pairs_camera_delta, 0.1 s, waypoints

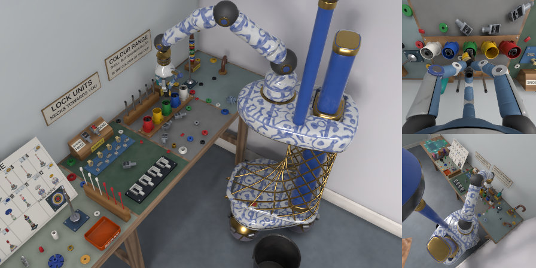R -163 -219 1874, 0 67 74, -92 30 -27, 11, tips 0 -14 146, 11 6 145, -12 7 145. Base. Camera 1376, 0 -69 -72

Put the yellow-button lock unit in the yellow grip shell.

position x=-38 y=+44 z=-17 rotation rx=-1.3 ry=+6.7 rz=+7.2 grip=-11 thumb thumb_x=+0 thumb_y=+6 thumb_z=-3 index index_x=-6 index_y=-3 index_z=-3 middle middle_x=+7 middle_y=-6 middle_z=-4 | base forward=+0 left=+0 turn_left=+0.0
